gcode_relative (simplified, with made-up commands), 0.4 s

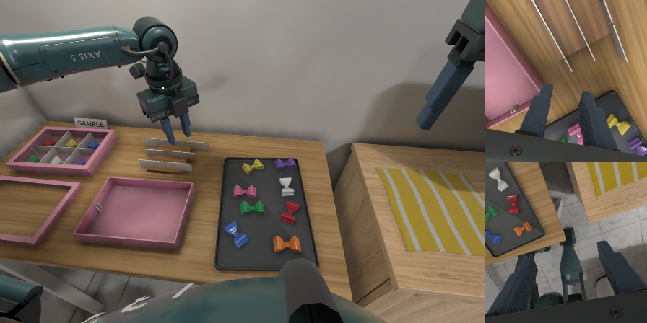R 375 -182 330, 0 0 -100, 0 -100 0, 68. L 494 255 136, -1 0 -100, 81 -58 0, 31. Base. Head 12 46. Camera 108 17 491, 68 15 -72, 21 -98 0

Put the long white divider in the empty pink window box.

T2 G91 G1 X43.5 Y38.9 Z-41.1 A0.1 B0.1 C21.6 S30.7
